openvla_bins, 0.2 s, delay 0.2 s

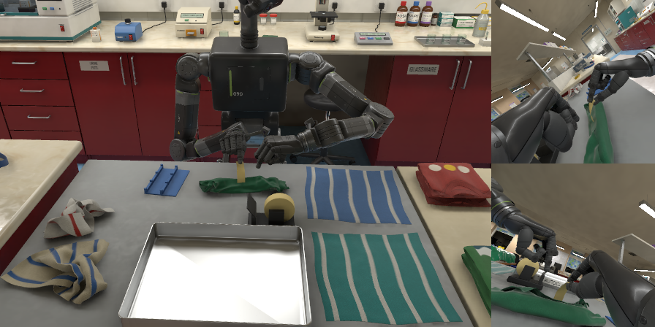R -17 -6 1281, 9 81 -58, -21 -55 -81, 0, tips 14 41 125, 17 53 126, 6 45 63, -10 43 56, -22 42 51. L 42 6 1236, -56 75 35, 82 44 37, 0, tips 21 -44 80, 17 -48 125, 6 -44 74, -10 -40 66, -22 -39 59. Base. Camera 1520, 0 -86 -51

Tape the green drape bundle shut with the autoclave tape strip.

128 130 128 128 128 128 0 128 128 128 128 128 128 128 128 128 128 128 128 128 128 128 124 130 129 128 128 128 0 128 128 128 128 128 128 128 128 128 128 128 128 128 128 128 128 128 128
